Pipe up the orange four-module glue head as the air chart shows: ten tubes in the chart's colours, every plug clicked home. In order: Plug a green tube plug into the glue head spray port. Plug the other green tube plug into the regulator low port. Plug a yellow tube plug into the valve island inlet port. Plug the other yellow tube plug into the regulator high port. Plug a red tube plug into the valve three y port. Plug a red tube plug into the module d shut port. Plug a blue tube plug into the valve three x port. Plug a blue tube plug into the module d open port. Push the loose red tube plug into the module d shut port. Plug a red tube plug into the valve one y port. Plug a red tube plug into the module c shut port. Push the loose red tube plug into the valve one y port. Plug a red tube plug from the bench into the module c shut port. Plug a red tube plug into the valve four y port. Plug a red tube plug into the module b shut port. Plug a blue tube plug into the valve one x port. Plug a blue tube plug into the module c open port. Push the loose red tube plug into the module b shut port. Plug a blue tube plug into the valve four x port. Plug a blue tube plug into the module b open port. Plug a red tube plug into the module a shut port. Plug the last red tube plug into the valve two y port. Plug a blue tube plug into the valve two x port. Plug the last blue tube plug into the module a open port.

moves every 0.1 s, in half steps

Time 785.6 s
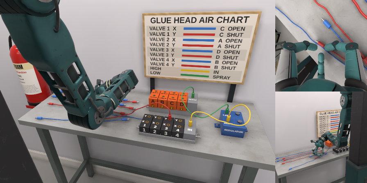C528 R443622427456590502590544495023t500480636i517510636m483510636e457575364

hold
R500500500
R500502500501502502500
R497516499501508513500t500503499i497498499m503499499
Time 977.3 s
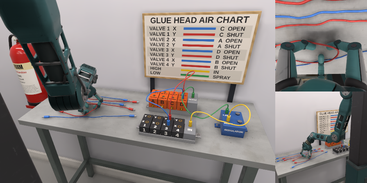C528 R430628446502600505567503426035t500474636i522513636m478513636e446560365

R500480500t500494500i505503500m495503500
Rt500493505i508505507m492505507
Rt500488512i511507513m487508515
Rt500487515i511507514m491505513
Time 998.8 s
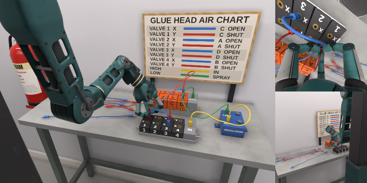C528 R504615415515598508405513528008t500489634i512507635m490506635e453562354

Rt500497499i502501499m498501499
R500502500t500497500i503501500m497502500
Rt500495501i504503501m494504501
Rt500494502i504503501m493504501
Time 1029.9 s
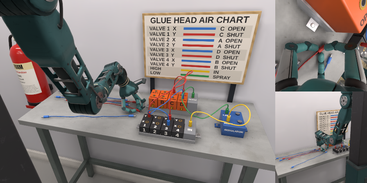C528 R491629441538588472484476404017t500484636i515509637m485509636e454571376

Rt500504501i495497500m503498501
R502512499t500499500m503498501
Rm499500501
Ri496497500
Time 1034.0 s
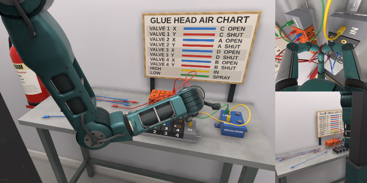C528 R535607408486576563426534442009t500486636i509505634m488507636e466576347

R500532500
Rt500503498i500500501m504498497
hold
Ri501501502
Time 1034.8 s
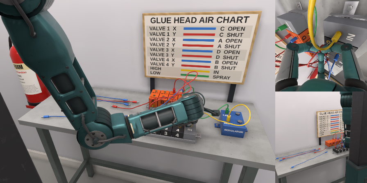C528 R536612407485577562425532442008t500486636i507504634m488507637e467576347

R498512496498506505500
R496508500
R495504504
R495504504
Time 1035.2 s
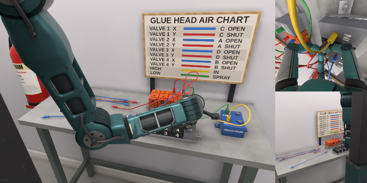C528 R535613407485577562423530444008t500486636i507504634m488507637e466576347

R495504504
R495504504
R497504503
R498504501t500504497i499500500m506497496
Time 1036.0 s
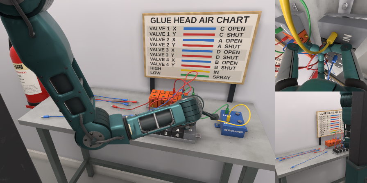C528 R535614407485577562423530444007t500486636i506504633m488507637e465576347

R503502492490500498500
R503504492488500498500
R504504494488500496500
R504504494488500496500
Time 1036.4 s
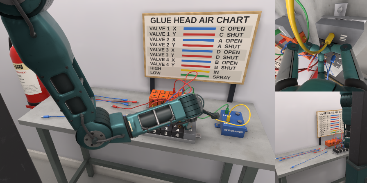C528 R535614406486582556423527442007t500486636i506503633m488507637e466576347

hold
R501504497496500500500
hold
hold
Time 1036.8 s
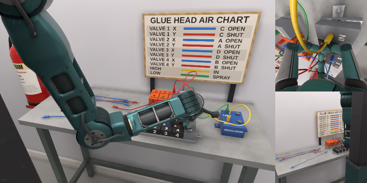C528 R535615405487584553423525441006t500486636i506503633m488507637e466576347

hold
R500506500490498496500t500507496i498499498m508495494
R500508500480498493500t500510493i493496494m513492489
R500508500475498493500t500513491i490494492m517490486
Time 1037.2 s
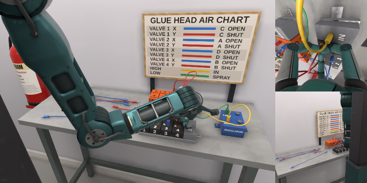C528 R535615405489588545425522438006t500486636i505503632m488507637e466576348

R501506497476500495500t500510493i492496494m513492490
R501504497476500495500t500503498i498499499m505497497
R501504497476500495500t500499500i501500500m499500500
R499502498482496492500t500498500i502501501
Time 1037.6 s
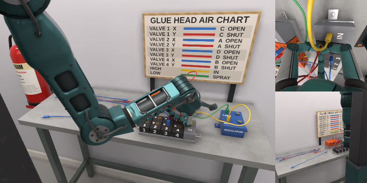C528 R536616404492595531426515435007t500485637i505503632m487507637e467576350

R501498502487492490500t500498500i503502501m498501500
R500496504492490490500t500497500i503502501m498501500
R500494504492490490500t500496500i504502501m496502500
R498494505494490490500t500497500i503502500
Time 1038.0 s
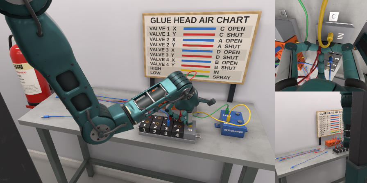C528 R535615405497597524432515429014t500481637i509505633m485509637e467576351

R500494504494490490500t500499500i506503502m498501500
R500496504492490492500i506503502
R500496504492490492500i505503503
R498496505494488490500
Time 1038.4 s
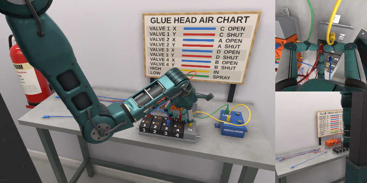C528 R536614405502598519438516423020t500481637i515508635m484509637e466576352

R497496503494490490500
Ri501501501
R498498501497498499500
Rm500500499
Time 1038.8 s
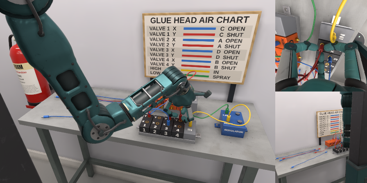C528 R535614406505599516442516420020t500481637i516509636m484509637e466576352

Rt500505500i496498500m505497500
hold
Rt500505500i495497500
Rt500505500i495497500m505497500
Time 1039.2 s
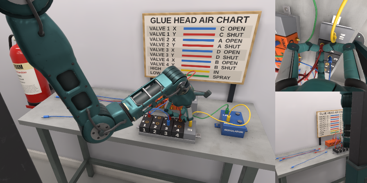C528 R535614406505599516442516420012t500486637i512507637m488507637e466576352

Rm501500500
Rt500500499i499500499m501499499
Rt500505496i493496494m508495494
Rt500510492i487492489m514492489
hold
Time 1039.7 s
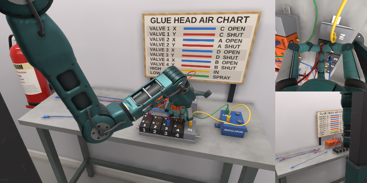C528 R535614406505599516442516420008t500488636i510506636m489506637e466576352

Rt500509494
R501502502
R501506502
R501510502t500509494i486492490m514492490
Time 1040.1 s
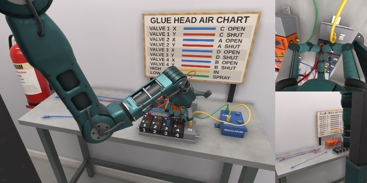C528 R535614406505599516442516420007t500488636i510506636m489506636e466576352

R500514500t500511493i485491488m515491488
R501518502t500512491i483490486m517490486
R499522503
R499524503
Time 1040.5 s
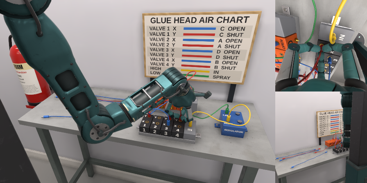C528 R536615405505598516442516421007t500489635i510506636m489506636e466576352

R499526503
R499526503
R499528503
R499528503
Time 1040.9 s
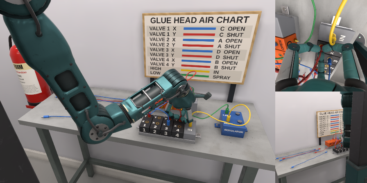C528 R536616405505598517442517420007t500489635i510506636m489506636e466576352

R499528503
hold
hold
R500514500t500516489i478487481m522487481
R500502500t500516488i478487480
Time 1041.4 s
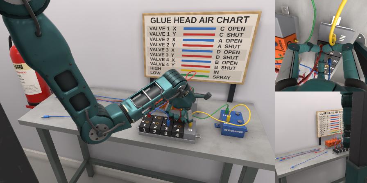C528 R536616405505598517442517420007t500489635i510506636m489506636e466576352

R500500500t500510492i484491486m516491486
Rt500499498i497498496m503498496
Rt500491502i507504500m494504500
Rt500490502i509505500m492505500
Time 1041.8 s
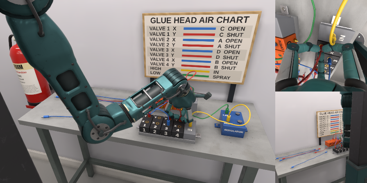C528 R536616405505599516442516420009t500486635i511506635m489506635e466576352

Rt500490502i510506501m491505501
Rt500496500i505503501m492505502
Rm493504502
Rt500499500i501501501m492504502
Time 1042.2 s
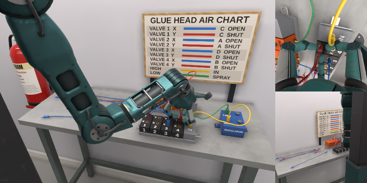C528 R536616405505599516442516420027t500478636i519511636m482511635e466576352

R497492503t500493500i506503500m488507501
R499480503t500489502i511506503m482510503
R501462502t500487508i514508511m478513511
R500448500t500487511i512507511m490506511
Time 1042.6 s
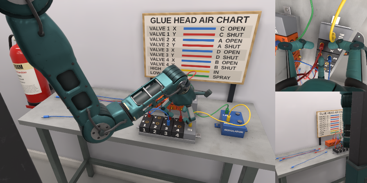C528 R536612405505599516442516420054t500468639i528516640m465520640e466576352

R500428500t500491509m499501508
R500412500i503502503
R500406500t500497502
R501406502t500499500m502499501
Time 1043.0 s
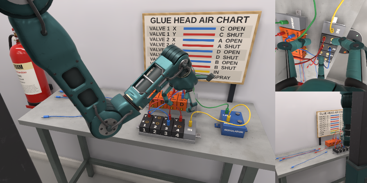C528 R535595405505599516442516420067t500459649i536521648m463521648e472574355

R501404502
R501404502500498500500
R500404500498494496500
R496412502495488493500
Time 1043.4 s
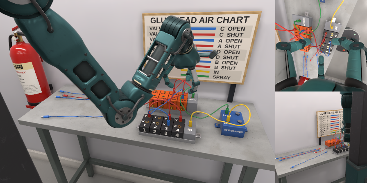C528 R536575406506598516443517419067t500459648i536521648m464521649e482569361

R483442511498476494500
R466474523504464498500
R438496539508446503500
R416502553512432504500t500502497i497498496m503498496
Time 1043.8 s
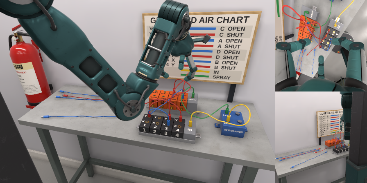C528 R529567410504598519465519408067t500459648i536521648m464521649e485567364

R402506561512428504500t500507493i492495489m507496489
R397512565512432504500t500513489i489494489m510494489
R398520567511436506500i490494492m510494492
R400526566511440506500t500507495i491495497m509495497
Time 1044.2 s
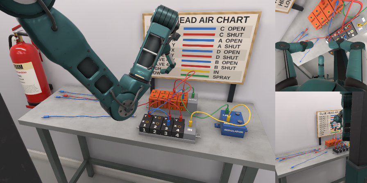C528 R510568421493597525507526404047t500468640i527516638m472516639e480568366

R401536565510442504500i494497499m508496498
R403546562510444504500t500502499i495497499m505497499
R408558560510446504500t500503500i496498500m504498500
R415568555510448504500t500505500
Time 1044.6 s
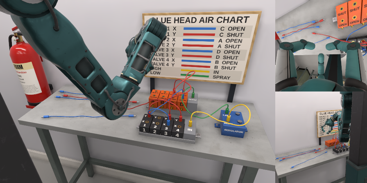C528 R487578436478594526548533419031t500474636i519511636m481511637e473570369

R421582550509450505500t500503499i498499499m502499499
R430592545508452503500t500508496i491495494m510494494
R440602538510456502500t500503500i499500500m501500500
R449608532510460502500t500504498i494496496m506496496
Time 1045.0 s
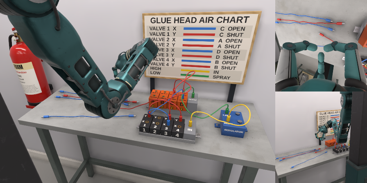C528 R472596445468592521572538442017t500481634i513508633m487507634e468571371

R458614524507464501500t500499502i504502503m495503503
R465612519505468502500
R475592513504480500500
R483564507m498501501
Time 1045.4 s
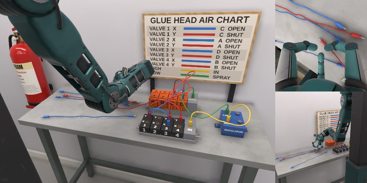C528 R464618450462591517582542461022t500480636i516510636m483510636e467569376

R494532502
hold
R500500500500500500500
hold
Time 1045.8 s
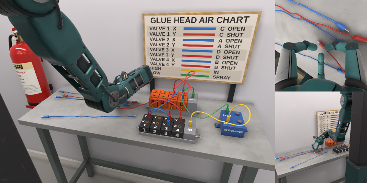C528 R464622450462591517582541461023t500480636i517510636m483510636e467569376

hold
R499506498502516504500t500501500
R500514494504530505500t500503499i497498498m503498498
R498518490505538507500t500502500i499499500m501499500
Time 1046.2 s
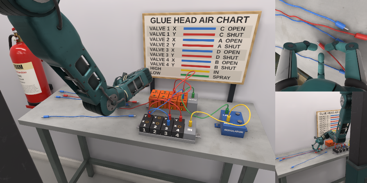C528 R463624450463590522577543454022t500481636i517510636m483510636e465571372

R497516493504536505500t500503499i496498498m504498498
R495520498503524503500t500500501i500500501m500500501
R493522505
R494522507
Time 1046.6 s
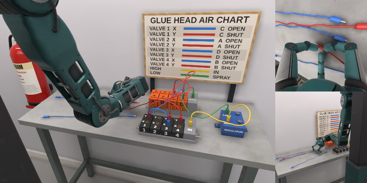C528 R463628449465589530567546442018t500482636i515509636m485509636e461574366

R496518506t500502500i498499501m502499501
R498514501t500505500i496498500m504498500
R499514498t500501500
Rt500499500i496498500m504498500
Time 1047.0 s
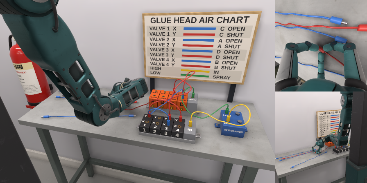C528 R462629450465588531567547442014t500484636i513507637m487508636e462574366

Rt500501500i498499499m501499499
Rt500504498i495497496m505497496
Rt500507497i492495494m508495494
Rt500508496i490494493m510494493
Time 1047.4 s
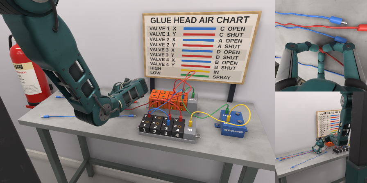C528 R462629450465588531567547442012t500485634i512507636m487507636e462574366

hold
Rt500503499
hold
Ri491495493
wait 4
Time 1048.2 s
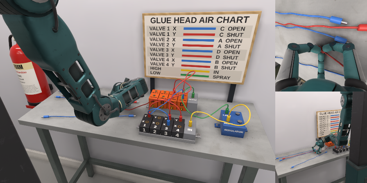C528 R462629450465589531567546442008t500490632i512507636m487507636e462574367

R498500501
R498486501
R500462500502498495500
R506440500505494487500
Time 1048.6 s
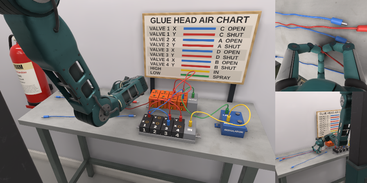C528 R462626450466589530568545442008t500490632i512507636m488507636e461574365

R522416500505490470500
R539404501503486455500
R562408504498486449500
R580424505493488451500
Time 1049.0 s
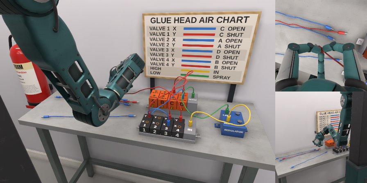C528 R471608450489595531582525450008t500490632i512507636m488507636e461574367

R596440507486490452500
R604456506485490454500
R609472506483490455500
R613484505480492456500
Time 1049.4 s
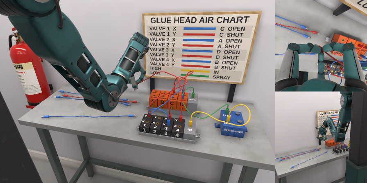C528 R492598451519596522589492455008t500490632i512507636m488507636e467568378

R613494505476492458500
R613502505473492457500
R609516506467488453500
R599524508461486453500
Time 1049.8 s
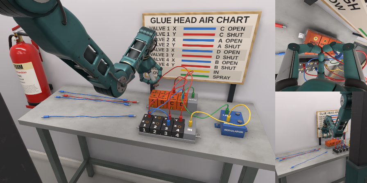C528 R517599452547588506584457466008t500490632i512507636m488507636e473561388

R566526507465486463500
R534522503472490475500
R510514502486494486500
hold
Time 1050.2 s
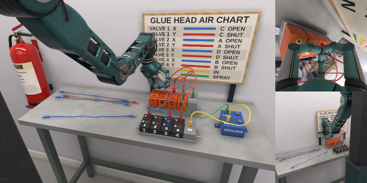C528 R527602452563577493575437482008t500490632i512507636m488507636e474555395

hold
R499500498500500500500
hold
hold
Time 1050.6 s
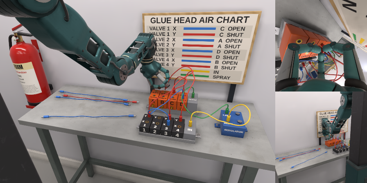C528 R527602452564577493575436483008t500490632i512507636m488507636e474556394

R497510499496496502500
R497516499494492500500
R498514496
R503508497
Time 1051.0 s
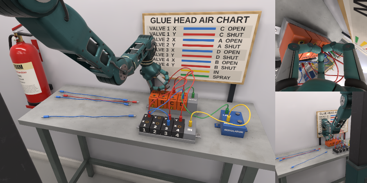C528 R526605452564576493575436487008t500490632i512507636m488507636e474556395

R506506493
R507504495
R505504496
R503504497
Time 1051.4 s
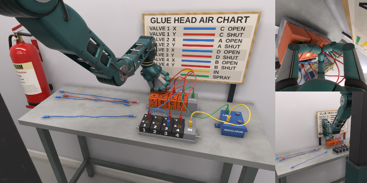C528 R527605451564577494576436487008t500491631i512507636m488507636e474556394

R503504497
R501506497
R497504499
R494504500
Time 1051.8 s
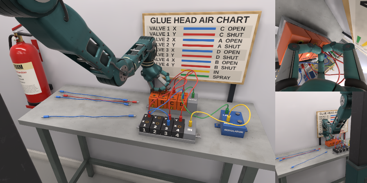C528 R527606451564576494575436487008t500491631i512507636m488507636e474556394

R492504501500500504500
R490504502499500509500
R490506502500500511500
R490506502500500511500
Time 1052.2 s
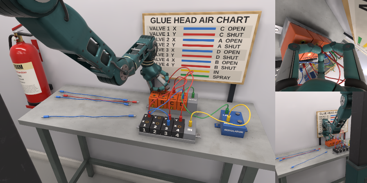C528 R526606451561579494578439487007t500491632i512507636m488507636e475555394

R492506501501500513500
R492506501502500514500
hold
hold
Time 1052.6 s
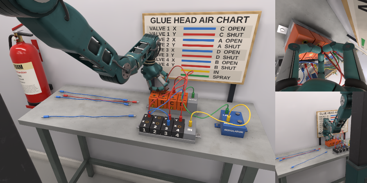C528 R525606452555584494582445486008t500491632i512507635m488507636e476554395

hold
hold
hold
R500500500500500500500
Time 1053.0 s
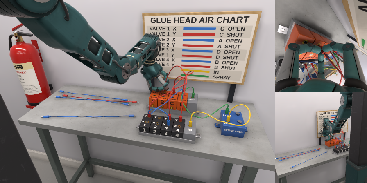C528 R525606452555584494582445486008t500491632i512507635m488507636e476554395

hold
hold
hold
hold
